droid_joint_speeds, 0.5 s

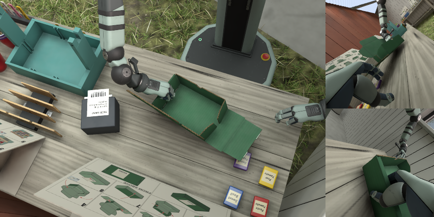R joints 103 23 22 74 -26 -47 -100, 516 -113 31, 2 20 -98, -22 96 19, 3, tips 17 33 103, 17 51 105, 5 45 103, -9 36 51. L joints 115 54 1 89 -49 -33 -87, 481 292 67, 22 -42 -88, -41 78 -48, 44, tips 13 -11 104, 20 -68 105, 5 -67 105, -8 -34 56. Torso joints 675. Base. Camera 920 149 1111, -30 -22 -93, -36 93 -10

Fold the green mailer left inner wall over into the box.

[0.11, -0.12, -0.08, 0.07, 0.10, 0.09, 0.03, 1.00, -0.005, 0.000, -0.001, 0.000, -0.002, -0.001, 0.000, 0.000, 0.000, 0.000, 0.003, -0.005, -0.14, -0.18, 0.14, 0.13, 0.00, 0.22, -0.06, 0.46, 0.000, 0.000, 0.000, 0.000, 0.000, 0.000, 0.000, 0.000, 0.000, 0.000, 0.000, 0.000, 0.000, 0.000, 0.000, 0.000]
